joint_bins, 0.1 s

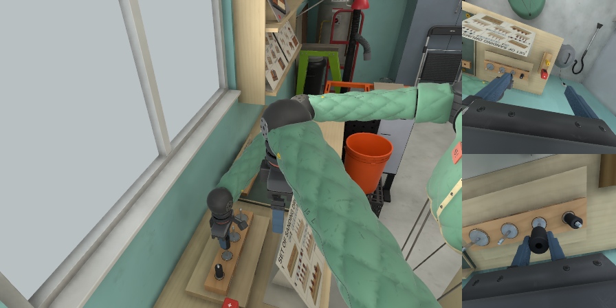R joints 81 10 -101 76 -95 75 -109, 834 132 162, -1 0 -100, 6 100 0, 32. L joints 105 64 -83 121 106 -104 60, 619 318 584, 0 0 -100, 0 100 0, 110. Torso joints 862. Base. Camera 581 770 1058, 25 -77 -59, -96 -26 -6

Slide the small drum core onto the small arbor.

127 128 128 127 128 128 128 50 128 128 128 128 128 128 128 255 128 128 128 128
